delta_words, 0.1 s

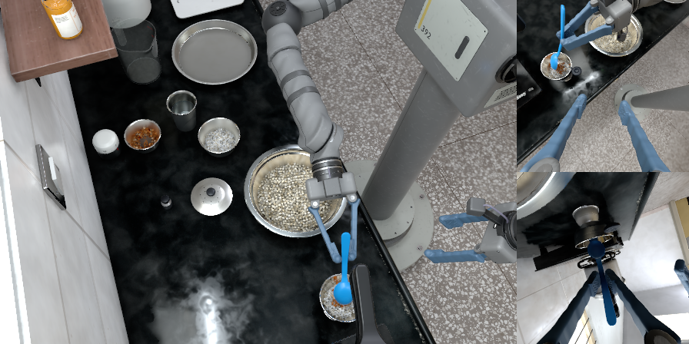R 181 898 292, 16 24 -96, 98 -14 13, 11. L 370 865 315, -41 88 24, 50 0 87, 66. Camera 1941, 1 88 47, 100 -1 0

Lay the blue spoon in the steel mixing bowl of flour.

R left 3 up 3 near 1 tipaway 1 cw 1 tipright 3 close 4 L right 0
